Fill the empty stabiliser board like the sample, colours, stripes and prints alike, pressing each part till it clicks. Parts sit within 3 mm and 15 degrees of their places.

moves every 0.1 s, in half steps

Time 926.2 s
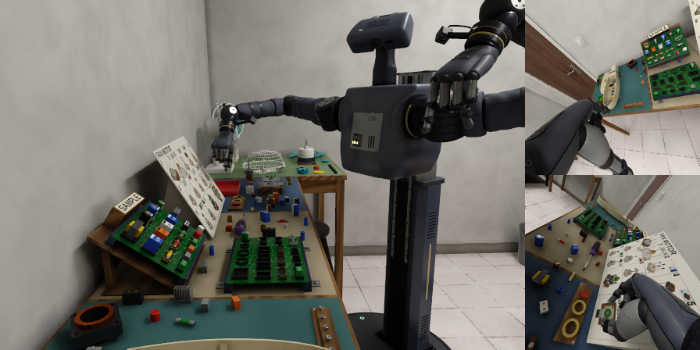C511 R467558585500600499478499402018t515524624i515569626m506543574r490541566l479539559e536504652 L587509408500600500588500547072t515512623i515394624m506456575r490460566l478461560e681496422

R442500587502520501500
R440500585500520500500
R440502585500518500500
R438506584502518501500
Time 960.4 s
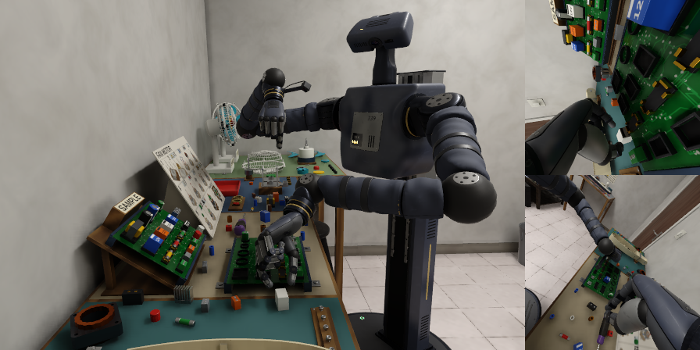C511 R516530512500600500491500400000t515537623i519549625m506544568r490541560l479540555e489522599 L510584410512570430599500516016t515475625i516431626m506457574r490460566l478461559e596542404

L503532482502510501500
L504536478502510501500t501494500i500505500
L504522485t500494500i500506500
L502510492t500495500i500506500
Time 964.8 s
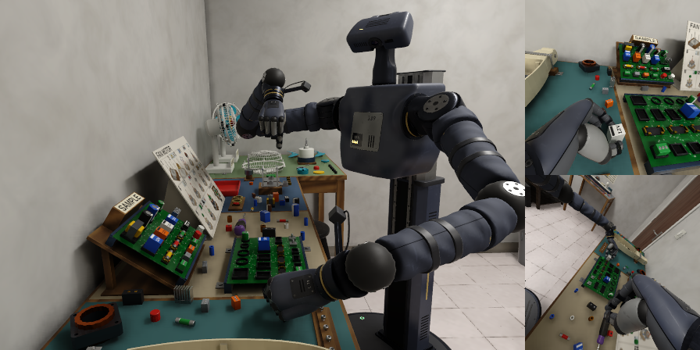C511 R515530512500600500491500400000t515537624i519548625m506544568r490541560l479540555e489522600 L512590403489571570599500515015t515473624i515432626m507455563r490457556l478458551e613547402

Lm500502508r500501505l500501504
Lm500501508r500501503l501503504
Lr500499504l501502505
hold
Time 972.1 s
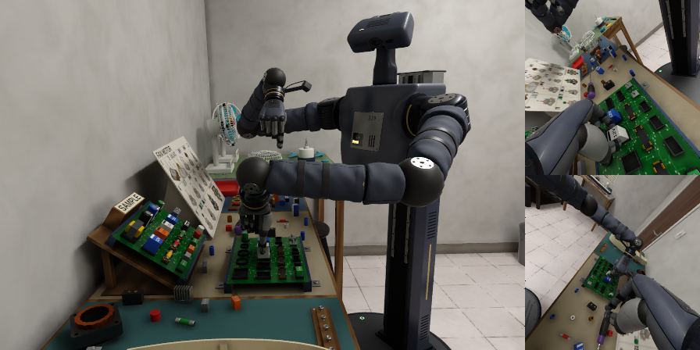C511 R516529513500600500491500400000t515537624i519549625m506544568r490541560l479540555e489522599 L502581444499600500502500400006t514468624i516439625m506455563r490457556l478458551e576537411

R497502497500500500500
hold
hold
R481500515500502500500 L501514496501502498500
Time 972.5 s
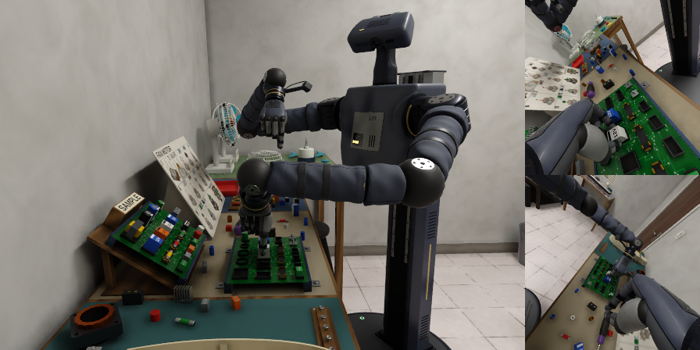C511 R516530513500600500491500400000t515537624i519549625m506544568r490541560l479540555e489523600 L502582444499600500502500400006t514468624i516440625m506455563r490457556l478458551e576537411

R464500538500506500500t500503499i500502500 L501500498501504498500t504473490i505526489e494490498
R451500561500508500500t500499499i500506501m500500501r500500501l500500501 L500498500499504498500t501491497i501510497
R445500576500510500500t499492500i498514502m500500504r500499503l500499502 L501498498498504499500t500501500i500499500
R441498583500512500500t500487500i498520502m500500506r500499505l501498503 L501496498t499502500i500498500
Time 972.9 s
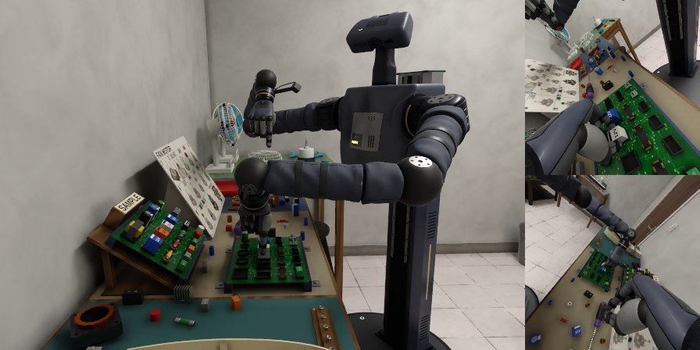C511 R506530525500600499485499401000t515535623i519551626m506543570r490541562l479540556e497523617 L502581444500600500499500400008t514470624i515438625m506455563r490457556l478458551e576536411

R438500586500512500500i497518500l501499503 L500492500t500503500i500498500
R436502586500512500500t500495500i498509498l500500502 L500482500t500504500i500497500
R438502586502512501500 L500472500
R438508584502512501500t500501501l500500501 L502462499500494500500m500500501r500501501l500500501
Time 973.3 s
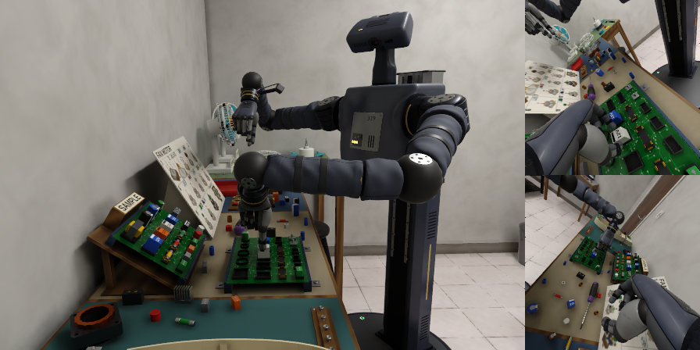C511 R492530544500600500476500403015t514525623i516568626m506544574r490540566l479539559e512517637 L502577444500600499499499400014t514474624i515434626m506455563r490457556l478458551e575534411

R438516584500512500500t500501501 L503452497500490500500m500500502r500502504l501502503
R441530581500512500500t500502500i499500500 L506434493500484500500i500499500m500501507r500500504l501503504
R447544576500512500500 L512416489500480500500m500501505r500500504l500501504
R455564564500512500500 L519412476500478500500m500502505r500500504l500500503
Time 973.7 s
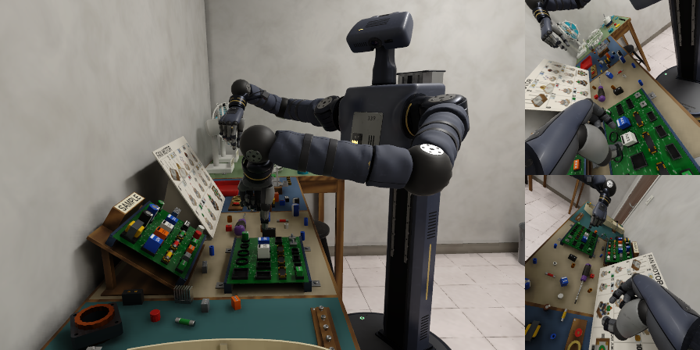C511 R479536562500600499467500405014t514527624i515568626m506544574r490540566l479539559e529505649 L504563443500600499511499401015t514474624i515433626m506456569r490458561l478460555e579529407

R463580550502512501500 L531418465500478500500m500501504r500501502l500500503e542462468
R474594532502512501500 L544434448502478499500r500500502
R483594524499514502500 L554454434502476499500r500500502
R476558549499520502500e521486506 L562476428500476500500m500499502l501500501
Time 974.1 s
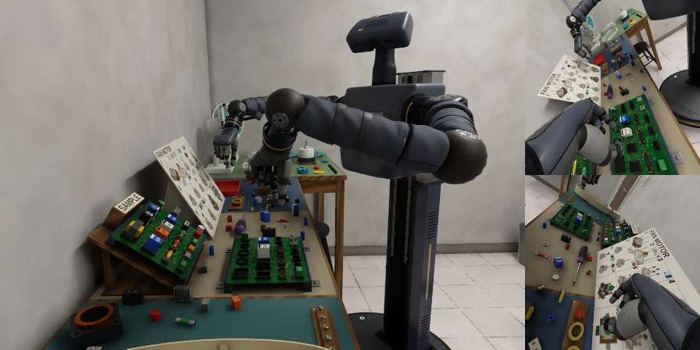C511 R472556571500600500458500409013t514527624i515568626m506544574r490540566l479539559e534500651 L513548432500600500528500404014t514474624i515432626m506458572r490458564l478460558e591523400

R463518579500526500500e531478509 L565492427500478500500r500501501
R455500593500530500500 L561498432500480500500r500501501l501500501
R454500595502530501500 L552502442501482498500
R452500595502530501500 L538502455501486498500r500501501
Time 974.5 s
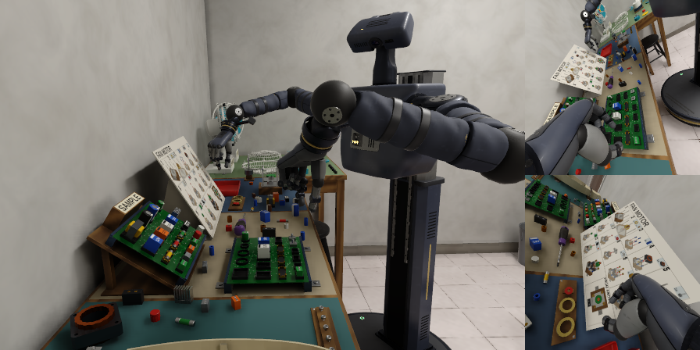C511 R463558590500600500440500420013t514527624i515568626m506544574r490540566l479539559e541495652 L526547417500600500543500410015t514474624i515432626m506457574r490459565l479461559e608522395

R450500594500530500500 L526502468500490500500
R452500595500530500500 L513500483m500500501
R452500595502530501500t501501500
R452500595502530501500
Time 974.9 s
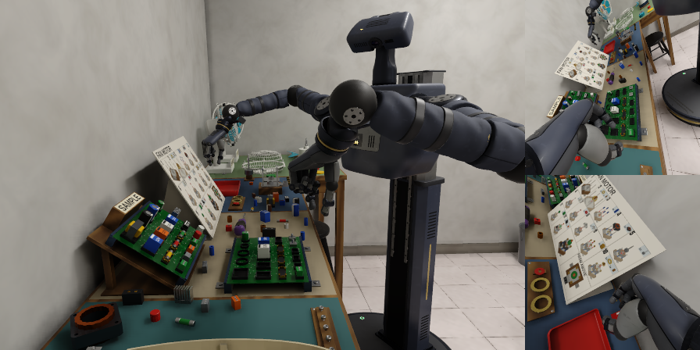C511 R452558611500600500423500436013t514528624i515568626m506544574r490540566l479539559e542494653 L530547413500600500547500412015t514474624i515432626m506457574r490460566l479461559e613522395

R452504595500528500500
R452508595500528500500
R453512593502530501500
R456524589502530501500
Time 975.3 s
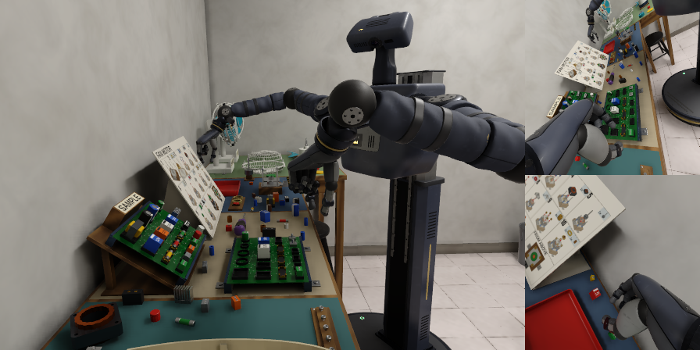C511 R442559630501600499412500453013t515528624i515568626m506544574r490540566l479539559e538497652 L530547413500600500547500412015t514474624i515432626m506457574r490460566l479461559e613522395

R456536587501530502500
R461554578502530501500
R467568565502530501500
R477576545502526501500
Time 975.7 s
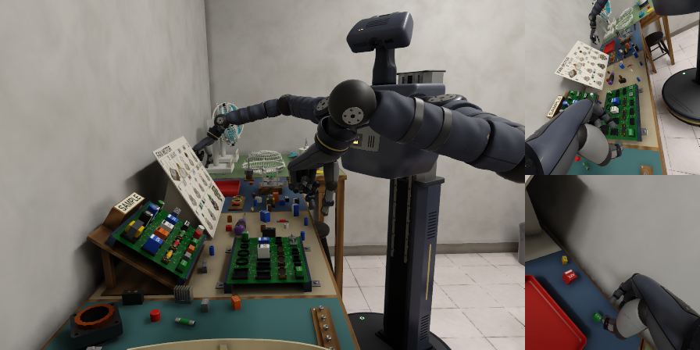C511 R432571650500600499403500477013t515528624i515568626m506544574r490540566l479539559e531504650 L530547413500600500547500412015t514474624i515432626m506457574r490460566l479461559e613522395

R486574527502522501500
R492560512501518502500
R499544504500512500500
R500522500500506500500
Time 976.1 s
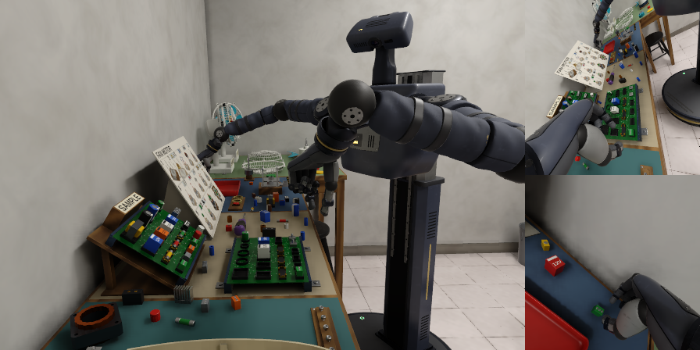C511 R430584654500600500401500490012t515528624i515568626m506544574r490540566l479539559e528509648 L530547413500600500547500412015t514474624i515432626m506457574r490460566l479461559e613522395

hold
hold
hold
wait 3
R502498499
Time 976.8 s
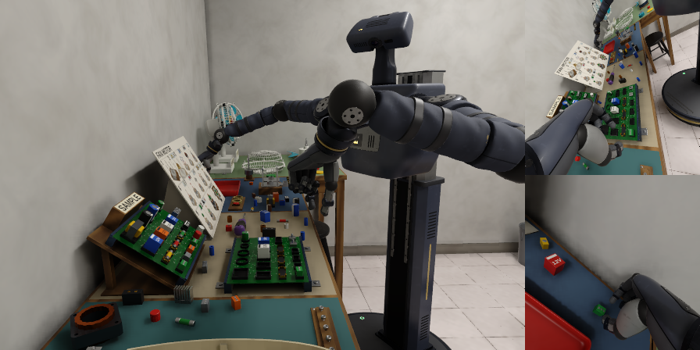C511 R430585654500600500400500491012t515528624i515568626m506544574r490540566l479539559e527510648 L530547413500600500547500412015t514474624i515432626m506457574r490460566l479461559e613522395

hold
hold
hold
R501516490500502500500
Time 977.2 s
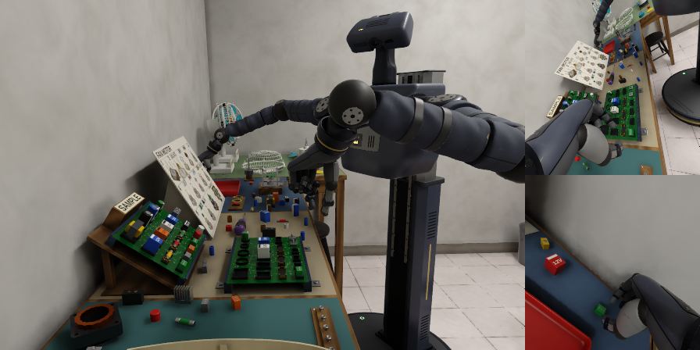C511 R430585653500600500400500492012t515528624i515568626m506544574r490540566l479539559e528509648 L530547413500600500547500412015t514474624i515432626m506457574r490460566l479461559e613522395

R503530482500504500500t500502500i500497500
R502524486500504500500
R501512496t500503500i501496500
Ri501496500
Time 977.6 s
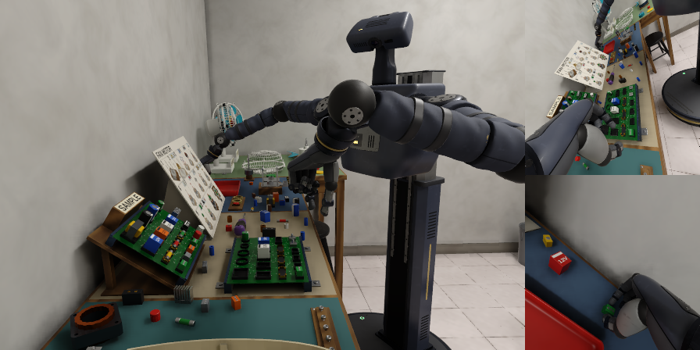C511 R430590651500600500400500494008t515531624i516564626m506543574r490540566l479539559e527510648 L530547413500600500547500412015t514474624i515432626m506457574r490460566l479461559e613522395

Rt499502500
Rt500502500i500497500
Rt500502500i500497500
Rt500502500i500497500
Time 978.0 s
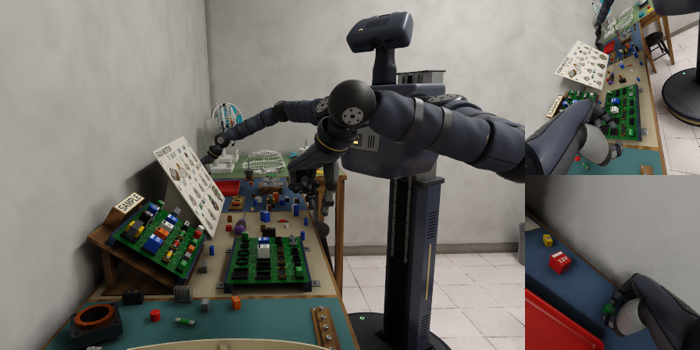C511 R431590651500600500400500494004t515533624i516560626m506543574r490540566l479539559e527510648 L530547413500600500547500412015t514474624i515432626m506457574r490460566l479461559e613522395

Rt500503500i500496500
R501488498500496500500t500498501i500496500
R503468497500488500500t500501500i500498499
R511448484500478500500t501506498i501494497m500500498r500501498l500501498
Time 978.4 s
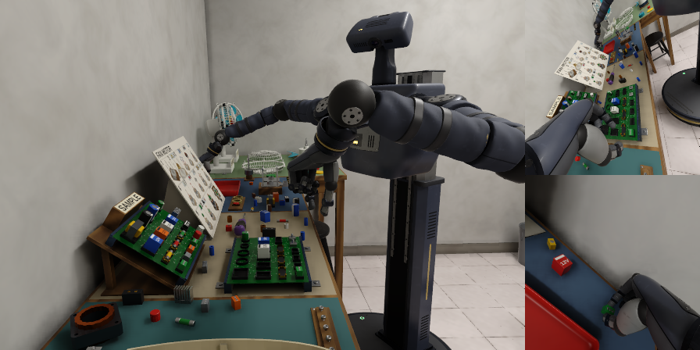C511 R431587651500600500401500490004t515532625i516558626m506544574r490540566l479539559e528509648 L530547413500600500547500412015t514474624i515432626m506457574r490460566l479461559e613522395

R523434465500470500500t501508498m500500497r500500497l501500497
R534434447500464500500t501508498i501494498m500500497r500500497l501500497
R544448434500462500500m500500497r500500497l501500498
R549464424500464500500t500506498i501493498m500500497r500500497l500500498
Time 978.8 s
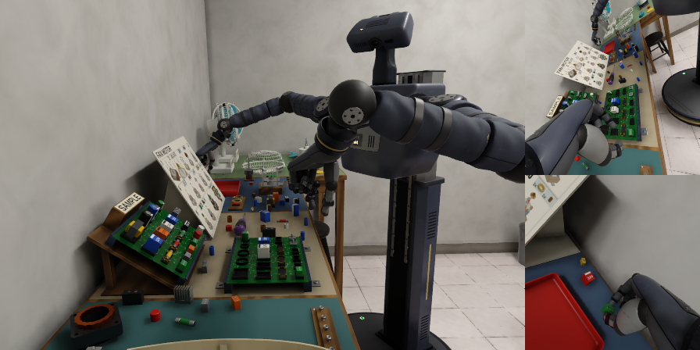C511 R439573638499600501408500461002t515534624i516558625m506544570r490540562l479539556e535501651 L530547413500600500547500412015t514474624i515432626m506457574r490460566l479461559e613522395

R550476419498464499500m500500497r500500497l500500498
R551484417499462498500m500500497r500500497l500501498
R553490417499462498500
R553494415498464499500m500500497r500501498l500501499
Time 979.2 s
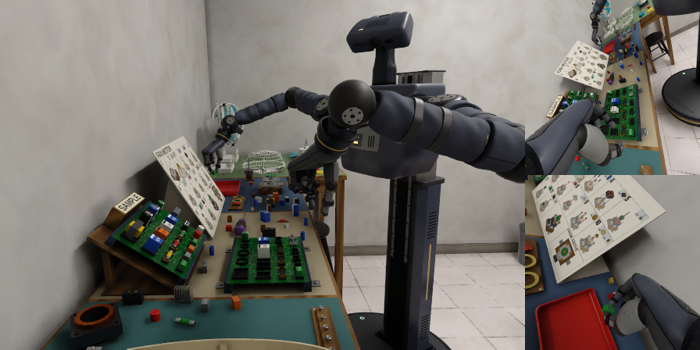C511 R451569619500600500422500437002t515534624i516558625m507544567r490540559l479540553e541496652 L530547413500600500547500412015t514474624i515432626m506457574r490460566l479461559e613522395

R551498415500464500500
R549500416500462500500
R549500414498462499500t501507498m500501499r499501499l500501499
R549500414498464499500
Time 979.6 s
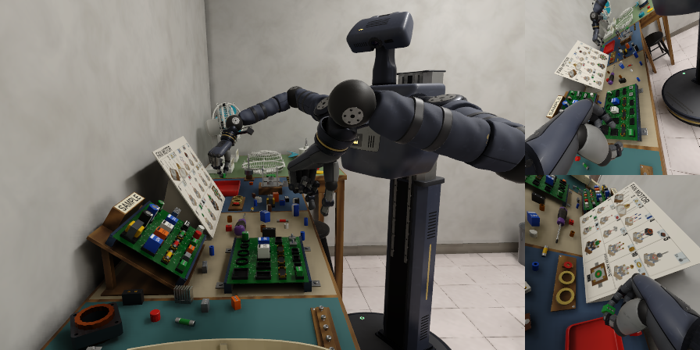C511 R462569601499600500444500417002t515534624i516558625m507545565r490541558l478541553e542495653 L530547413500600500547500412015t514474624i515432626m506457574r490460566l479461559e613522395

R549500414498464499500
R548500414501462498500
R548500414501462498500
R546502413498464499500
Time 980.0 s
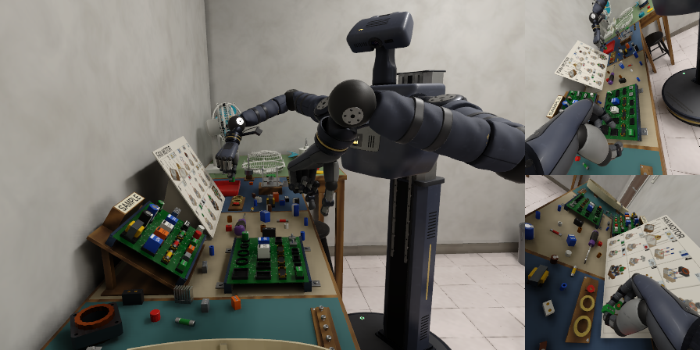C511 R473569581500600500469500405003t515534624i516558625m507545565r490542557l478541552e538498652 L530547413500600500547500412015t514474624i515432626m506457574r490460566l479461559e613522395

R546500413498464499500
R546500413500464500500
R544500413500464500500
R542500412498462499500
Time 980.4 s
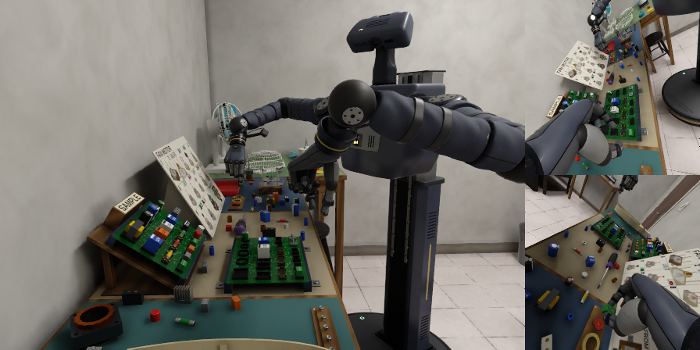C511 R482569564499600500494500400003t515534624i516558625m507545565r490542557l478541552e529506649 L530547413500600500547500412015t514474624i515432626m506457574r490460566l479461559e613522395

R540498412498462499500
R540500410501464498500
R538500409500464500500
R538498409498464499500
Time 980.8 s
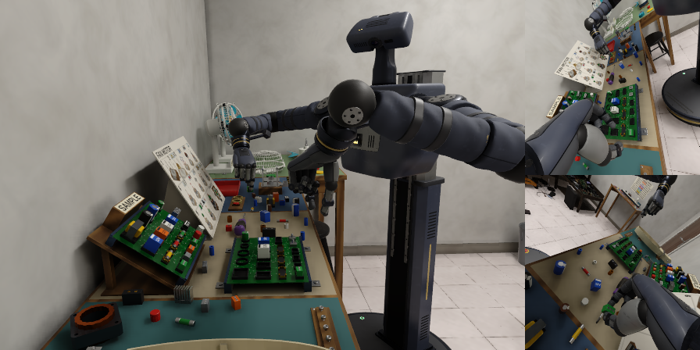C511 R492569542500600500526500403003t515534624i516558625m507545565r490542557l478541552e515521639 L530547413500600500547500412015t514474624i515432626m506457574r490460566l479461559e613522395

R538500409500464500500
R537500409500464500500e434548412
R535500408500464500500e438542403
R533498407500462500500e445542395
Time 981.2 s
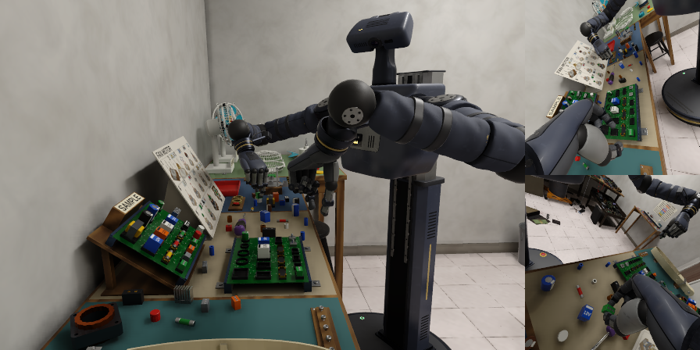C511 R501569521500600500552500415003t515534624i516558625m507545565r490542557l478541552e501533619 L530547413500600500547500412015t514474624i515432626m506457574r490460566l479461559e613522395

R533500407498462499500e452532391
R533500407498464499500
R531498407500464500500
R529498406499464502500
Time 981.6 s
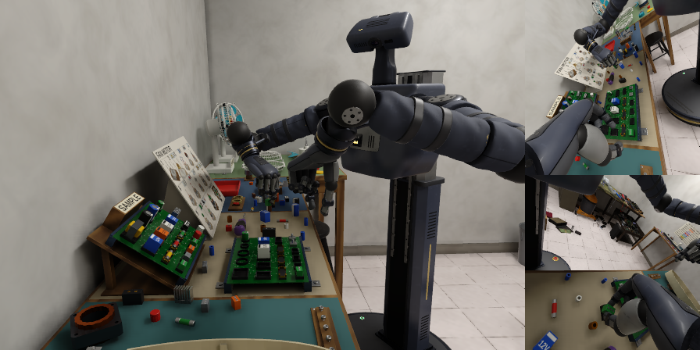C511 R507569503500600500572500430003t515534624i516558625m507545565r490542557l478541552e492539594 L530547413500600500547500412015t514474624i515432626m506457574r490460566l479461559e613522395

R529500404499464502500
R529500406500464500500
R527502406498464499500
R527504406498462499500
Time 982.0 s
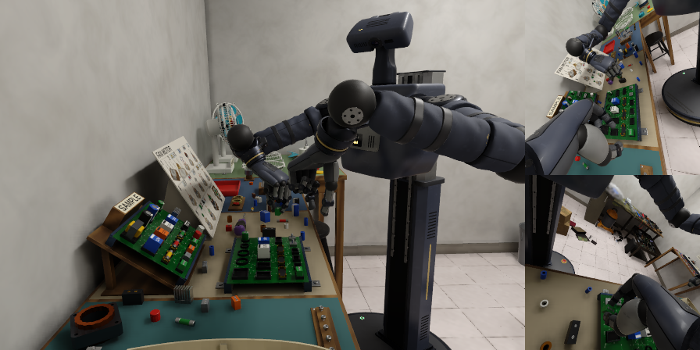C511 R514570479500600500590500457003t515534624i516558625m507545565r490542557l478541552e491540566 L530547413500600500547500412015t514474624i515432626m506457574r490460566l479461559e613522395

R527506406500462500500
R524512407499464502500e530478382
R524520409499464502500e540474382
R521526421500468500500e544472398
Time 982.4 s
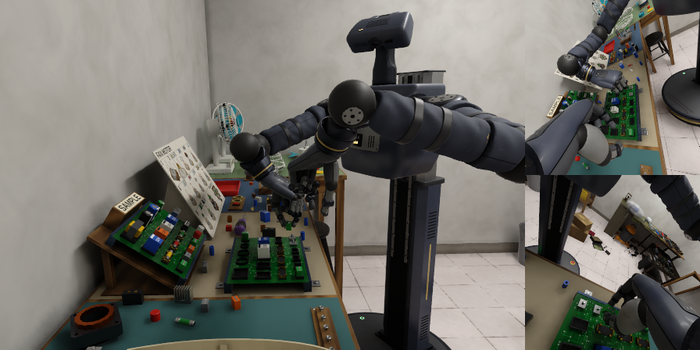C511 R520573459500600501599500484003t515534624i516558625m507545565r490542557l478541552e498536539 L530547413500600500547500412015t514474624i515432626m506457574r490460566l479461559e613522395

R515532442498474499500e537472423
R508532465498480501500e526478451
R502528484498486501500i501494499r500501500e516488471
R500520494e508496488
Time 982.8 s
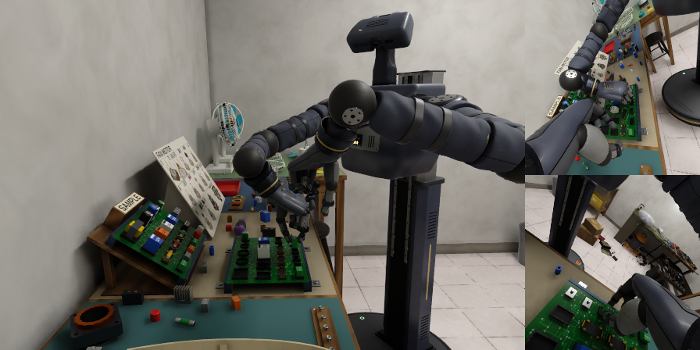C511 R522580452500600500600500498003t515534624i516558626m507545565r490542557l478541552e505531526 L530547413500600500547500412015t514474624i515432626m506457574r490460566l479461559e613522395

R499508498500498500500
hold
hold
hold
R502504501499494502500t502515495i503485494m500499501r500500501l501500501
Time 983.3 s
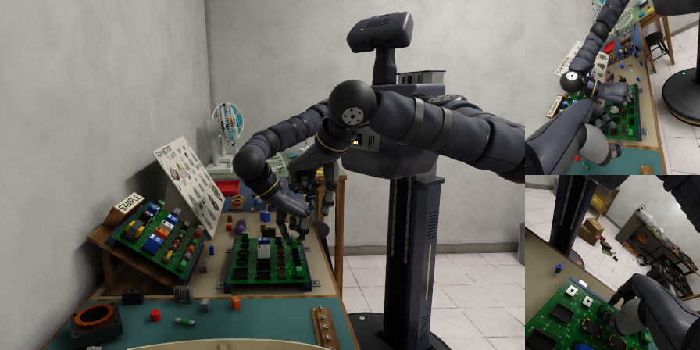C511 R521580451500600500600500499002t515534624i516558626m507545565r490542557l478541552e505531525 L530547413500600500547500412015t514474624i515432626m506457574r490460566l479461559e613522395

R502506501499490502500t503526489i505474488e504492493
R502508501500492500500t504534483i506467481m500500499r500500499l501500500
R500508500t505534483l500500499e501492498
R502506501i507467482m500501498l500500498
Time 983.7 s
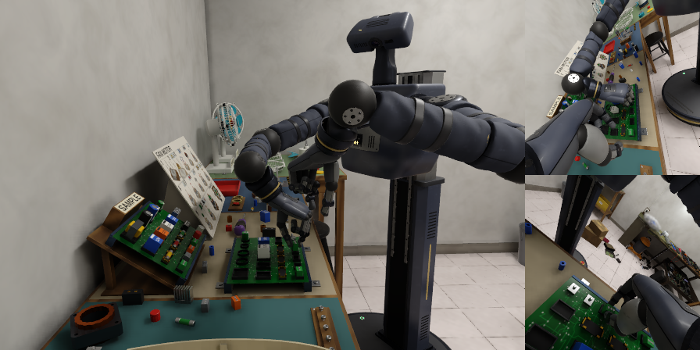C511 R522582451500600500600500504000t514536623i516557625m507545564r490542557l479541552e506529524 L530547413500600500547500412015t514474624i515432626m506457574r490460566l479461559e613522395

R499506502r500501499
R498512501500502500500m500500499r500501499
R498520501500506500500
R498522501500512500500
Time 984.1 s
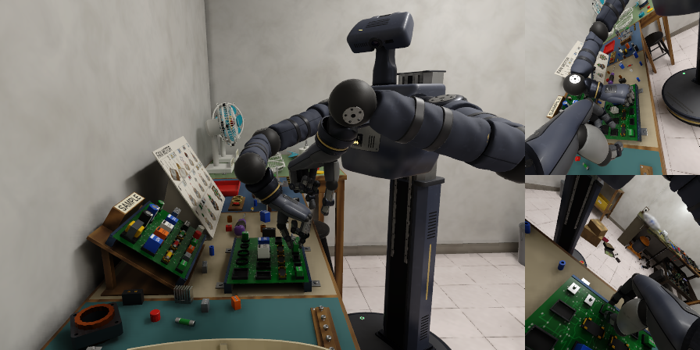C511 R522583452500600499600500502000t514536623i516557625m507545563r490543556l478541551e506530524 L530547413500600500547500412015t514474624i515432626m506457574r490460566l479461559e613522395

R498526501500516500500t505532485i507466481
R498534501500518500500
R498540501502518501500
R498542501
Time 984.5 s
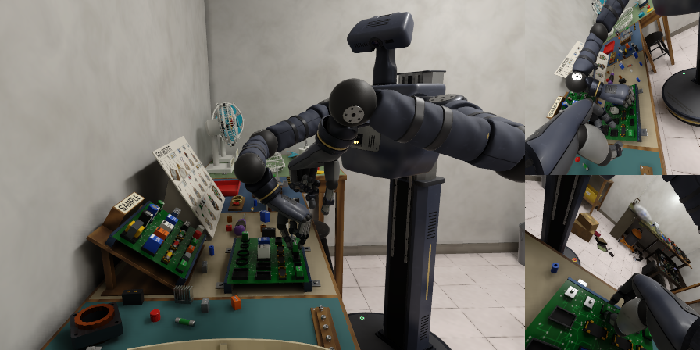C511 R522584452500600499599500489000t514536623i516557625m507545563r490543556l478541551e503532528 L530547413500600500547500412015t514474624i515432626m506457574r490460566l479461559e613522395

hold
hold
hold
R496514501502494501500
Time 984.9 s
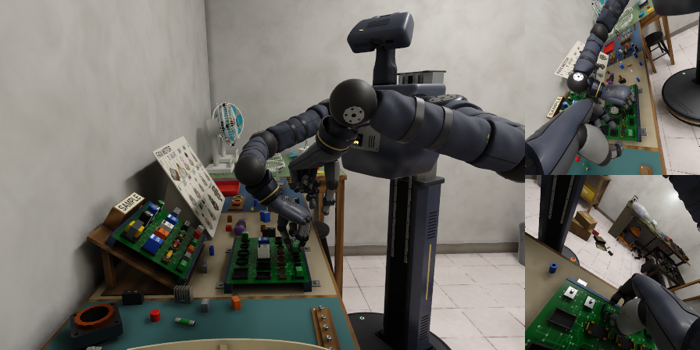C511 R522585451500600499599500488000t514535623i516556625m507545563r490543556l478541551e503532528 L530547413500600500547500412015t514474624i515432626m506457574r490460566l479461559e613522395

R498500499502488501500t504526489i505474487
R498500499502488501500t501509498i501490497
R498500501499492502500t499499500i500501500
R498496501499496502500t499498500i500502500
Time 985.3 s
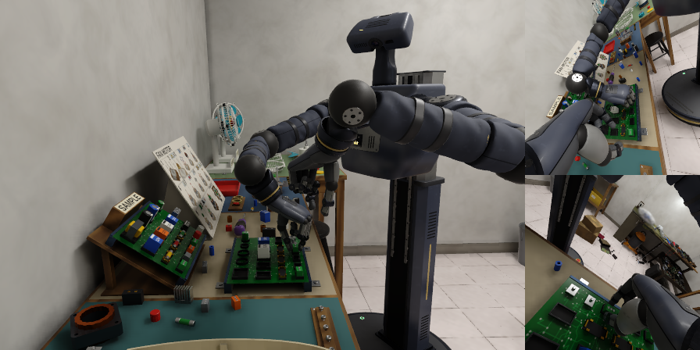C511 R522584452500600499600500496003t514534624i516559626m507545563r490543556l478541551e504531526 L530547413500600500547500412015t514474624i515432626m506457574r490460566l479461559e613522395

R498492499t499497499i500502499
R500486500t500496499i500502499
R501480504t500497500
R498480520
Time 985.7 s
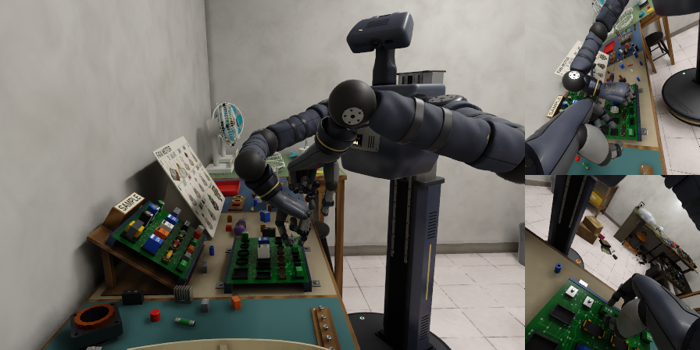C511 R522581452499600499600501497008t514530623i516561625m507545563r490543556l478541551e504530526 L530547413500600500547500412015t514474624i515432626m506457574r490460566l479461559e613522395

R499484541t500495501i499506501m500500502r500499502l500499502e470494541
R496490565t501487501i499515501m500500504r500500504l500498505e458498567
R494496586t501487500i499515500m500500505r500499505l500499504e454506587
R495500596501502498500t501491500m500499504r500499503e458512596
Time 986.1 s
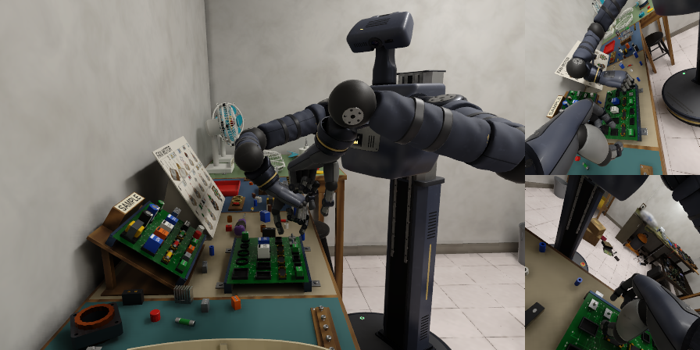C511 R521579468499600499600501496027t514518624i515575625m507545568r490542561l478540555e495530540 L530547413500600500547500412015t514474624i515432626m506457574r490460566l479461559e613522395

R496500601m499499507r500497504l501500502e465512600
R496500601e471504600
R496500601r500499503l500500502
R496502601r500500502l500500502
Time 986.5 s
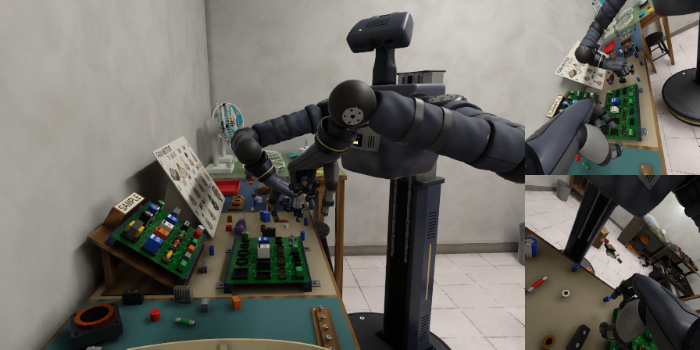C511 R520579488499600499600501496030t515516624i515578625m506544573r490540564l479540557e488531563 L530547413500600500547500412015t514474624i515432626m506457574r490460566l479461559e613522395

R496504601
R494508600501502498500r500500501
R495512596l500500501
R496520586e511498586
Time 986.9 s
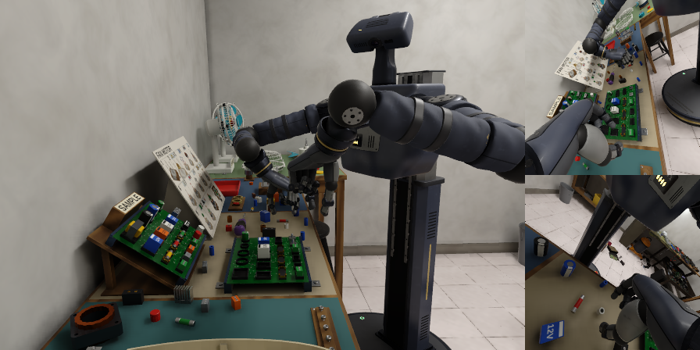C511 R518581512500600499600500495030t515516624i515578625m506544574r490540565l478540559e488533586 L530547413500600500547500412015t514474624i515432626m506457574r490460566l479461559e613522395

R496526572502500501500e512496568
R497530547
R499530525
R500518508
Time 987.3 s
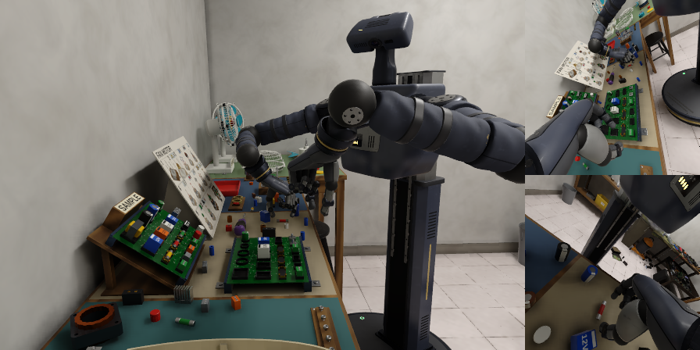C511 R518587522500600499600500495030t515516624i515578625m506544574r490540566l478540559e491533597 L530547413500600500547500412015t514474624i515432626m506457574r490460566l479461559e613522395

hold
hold
R500500500
R499502502500502500500
R500512506t501505500i501496500
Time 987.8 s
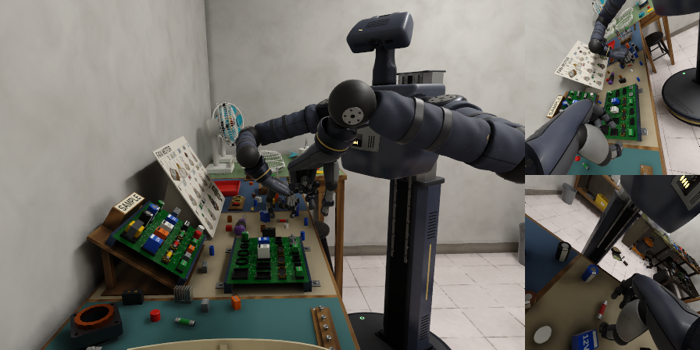C511 R518588522500600500600500494030t515516624i515578625m506544574r490540566l478540559e491533597 L530547413500600500547500412015t514474624i515432626m506457574r490460566l479461559e613522395

R499522510500504500500t500501500i500499500
R500520508t500504500i500496500
R499512502t500499500i500501500
hold
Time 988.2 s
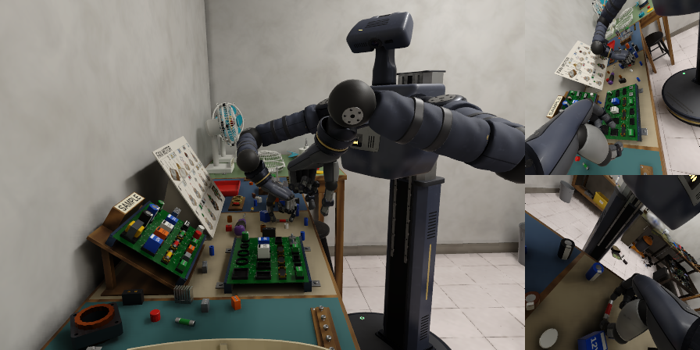C511 R518591523500600500600500492025t515519624i515575625m506544574r490540566l478540559e492535599 L530547413500600500547500412015t514474624i515432626m506457574r490460566l479461559e613522395

R500502500t500498500
Rt500503500i499497500
Rt500504500i499496500
hold
Rt500504500i500496500
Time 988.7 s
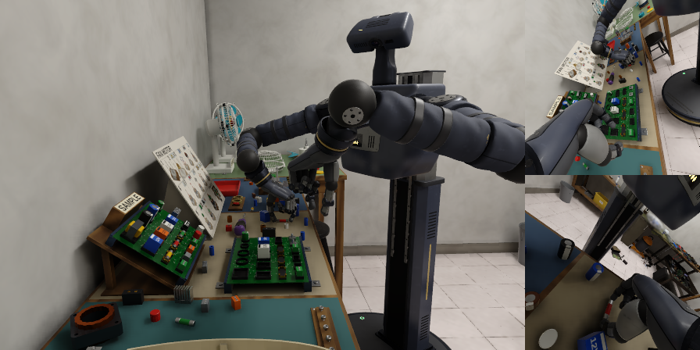C511 R518591523500600499600500492023t515521624i515574625m506544574r490540566l478540559e492535599 L530547413500600500547500412015t514474624i515432626m506457574r490460566l479461559e613522395

Ri500496500
Rt500504500
Rt500501500i500498500
Rt500505499i501493499m500500498r500501498l501500499
Rm501500497r500500497l501500497
Rt500506499i501491499
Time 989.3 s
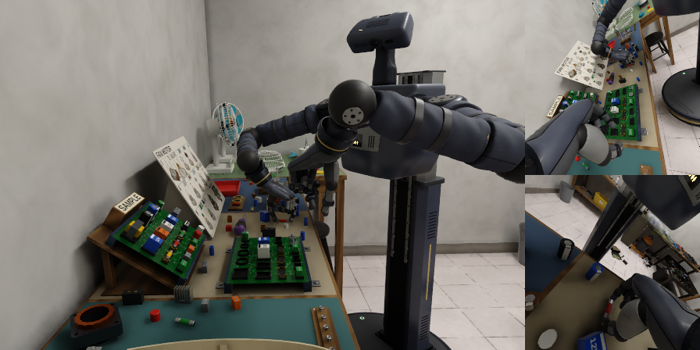C511 R518591523500600499600500492020t515524624i515573625m506544571r490540563l479540557e492535599 L530547413500600500547500412015t514474624i515432626m506457574r490460566l479461559e613522395

Ri501492499m500500497r500500497
Rm500500497r500500497l500500498
Rt501506499m500500497l500500498
R498500499502502501500m500500497r500501497l500501498
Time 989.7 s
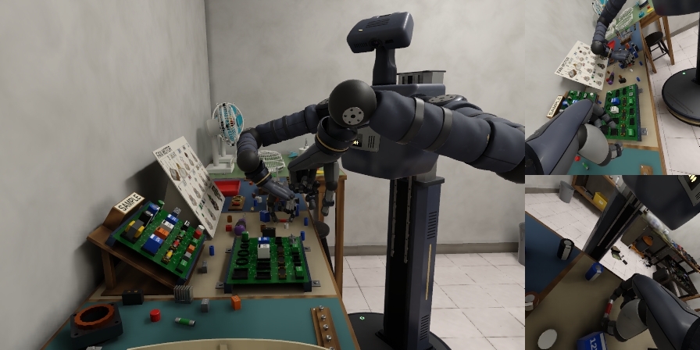C511 R518591523500600500600500492020t515524624i515573625m507544568r490540560l479540555e492535599 L530547413500600500547500412015t514474624i515432626m506457574r490460566l479461559e613522395

R499486496502508501500
R499466489500518500500m500500497l500501498
R498454472500526500500
R497452453500532500500m500501499r499501499
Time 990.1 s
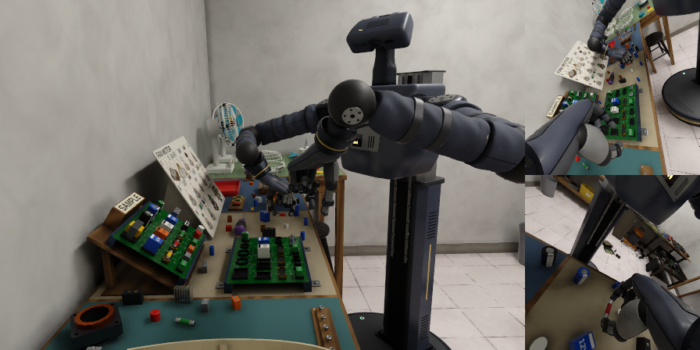C511 R518584518500600500597500477020t515523624i515572625m506544565r490541558l478541553e491533599 L530547413500600500547500412015t514474624i515432626m506457574r490460566l479461559e613522395

R495460438500536500500e488484476
R494472432500536500500e488490468
R496480428500536500500e489492459
R496486426498536501500
